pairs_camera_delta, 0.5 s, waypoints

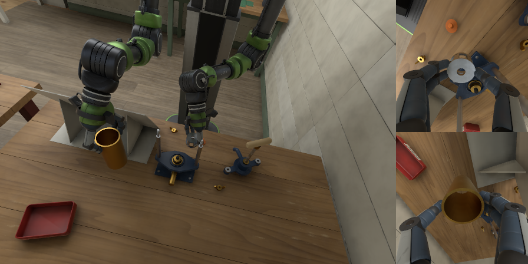R -267 21 563, -14 60 79, 38 -70 60, 61, tips 0 -39 145, 12 39 146, -12 39 147. L -19 22 767, -14 60 78, 39 76 -52, 44, tips 0 30 145, 12 -30 146, -12 -31 147. Base. Camera 742, 14 -60 -79

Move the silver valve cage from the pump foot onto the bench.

R: position x=+1 y=-1 z=-2 grip=-15 thumb thumb_x=+0 thumb_y=+27 thumb_z=-7 index index_x=+0 index_y=-23 index_z=-4 middle middle_x=+0 middle_y=-23 middle_z=-5 | L: position x=+114 y=+18 z=+61 rotation rx=+0.1 ry=+0.0 rz=+0.0 grip=-15 thumb thumb_x=+0 thumb_y=-11 thumb_z=-2 index index_x=+0 index_y=+10 index_z=-2 middle middle_x=+0 middle_y=+11 middle_z=-2 | base forward=+0 left=+0 turn_left=+0.0
